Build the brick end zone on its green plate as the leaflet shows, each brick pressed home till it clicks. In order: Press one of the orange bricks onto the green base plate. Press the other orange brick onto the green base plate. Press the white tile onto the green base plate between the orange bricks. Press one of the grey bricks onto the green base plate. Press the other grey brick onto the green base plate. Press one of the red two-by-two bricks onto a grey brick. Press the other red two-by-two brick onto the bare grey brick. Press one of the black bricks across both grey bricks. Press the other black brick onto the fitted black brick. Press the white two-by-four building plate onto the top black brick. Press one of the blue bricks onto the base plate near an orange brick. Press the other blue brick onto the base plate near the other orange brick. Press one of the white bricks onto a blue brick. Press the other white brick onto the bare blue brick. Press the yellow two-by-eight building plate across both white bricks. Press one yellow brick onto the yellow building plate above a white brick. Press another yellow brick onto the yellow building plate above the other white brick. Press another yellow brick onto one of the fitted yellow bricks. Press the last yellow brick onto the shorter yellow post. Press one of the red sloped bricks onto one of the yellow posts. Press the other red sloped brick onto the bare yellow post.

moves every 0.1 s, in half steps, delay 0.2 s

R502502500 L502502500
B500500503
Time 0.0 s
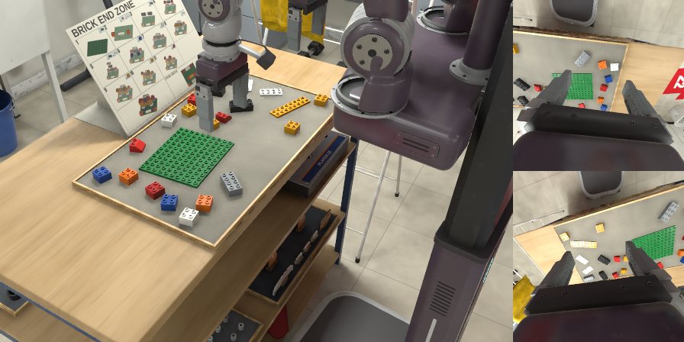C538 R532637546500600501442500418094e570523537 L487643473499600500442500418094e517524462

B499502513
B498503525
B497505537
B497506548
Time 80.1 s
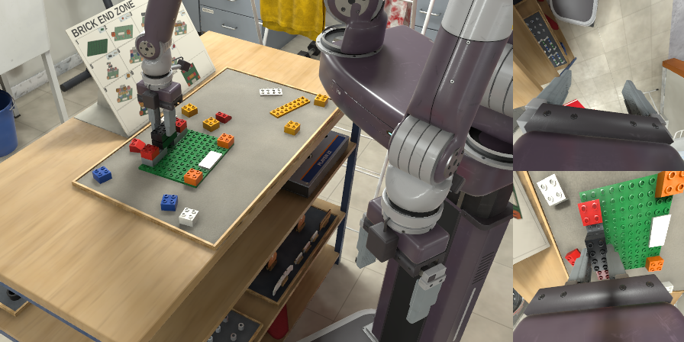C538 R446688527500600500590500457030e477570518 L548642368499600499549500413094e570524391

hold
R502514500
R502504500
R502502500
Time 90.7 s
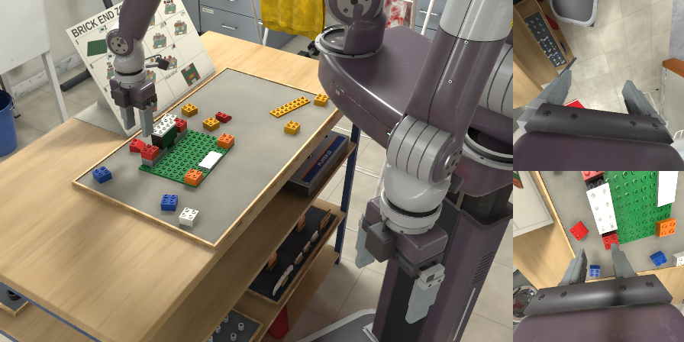C538 R432681515500600501583500444046e475569510 L547643368500600499549500413094e570524391

R438540445500522502500
R447542454500516502500
R464538469498510502500
R479532482
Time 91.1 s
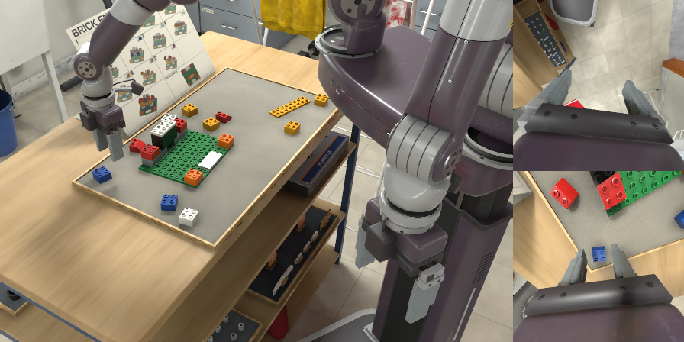C538 R417688502501600501571500430046e470584501 L547643368499600499549500413094e570524391

R491520491500502502500
hold
hold
hold
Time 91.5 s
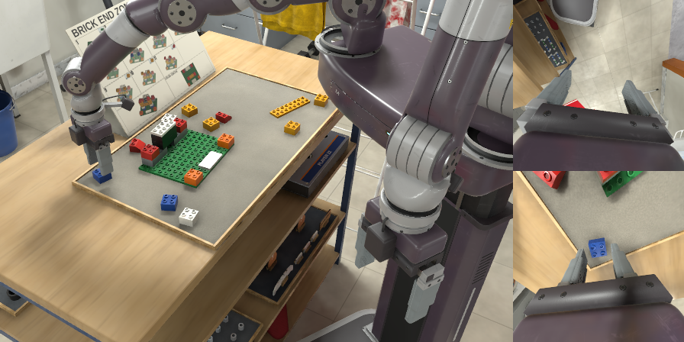C538 R413693498501600500569500427046e469597498 L547642368500600499549500413094e570524391

R502512502
R500522502
R500526500
R502524500500500502497
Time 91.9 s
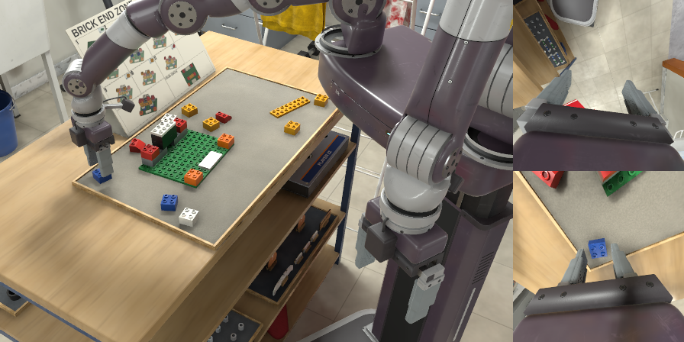C538 R413695498501600500569500427046e469598498 L547643368500600499549500413094e570524391

R502518500
R502510500500500500497
hold
R500502500500500500497
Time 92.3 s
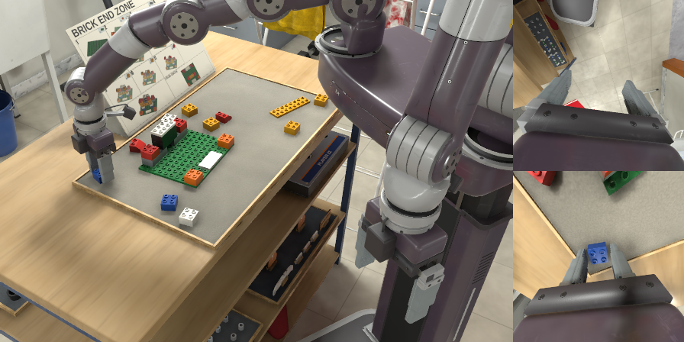C538 R413699498500600500569500427040e470603498 L547643368500600499549500413094e570524391

hold
R502500500500500502497
hold
R502500500500500500497
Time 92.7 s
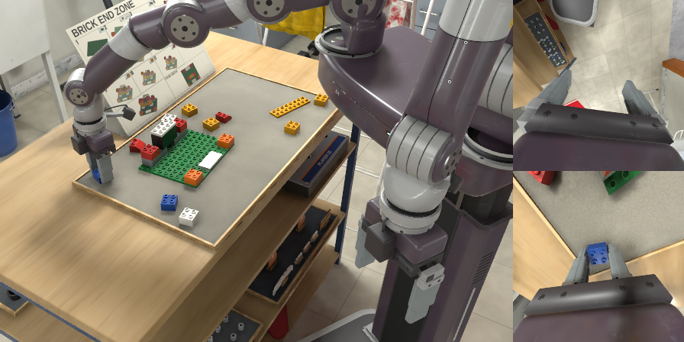C538 R412700498500600500569500427034e470604498 L547643368500600499549500413094e570524391

hold
R500502500500500500497
hold
hold
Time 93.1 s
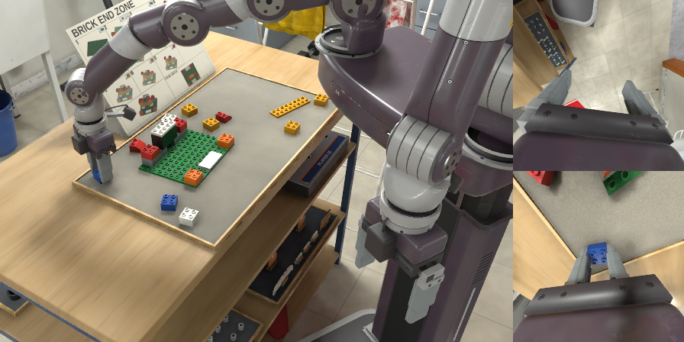C538 R413699498500600500569500427031e470604498 L547643368500600499549500413094e570524391

R512476507500504500490
R525452514500510500490
R552440528500524500490
R579438542500540500500
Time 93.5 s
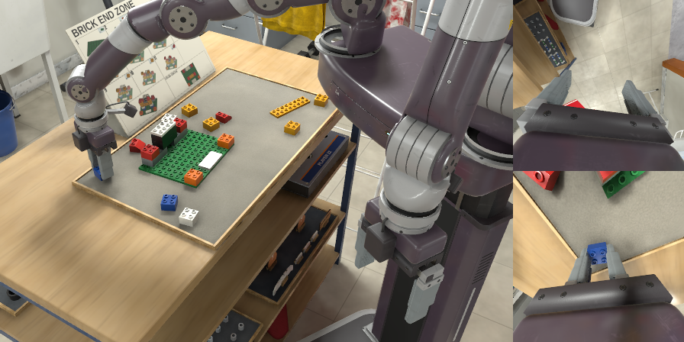C538 R414696499500600500567501426030e469600498 L547643368500600499549500413094e570524391

R593438547500552498500
R595444549500558496500
R597458549500564496500
R601474551500570496500
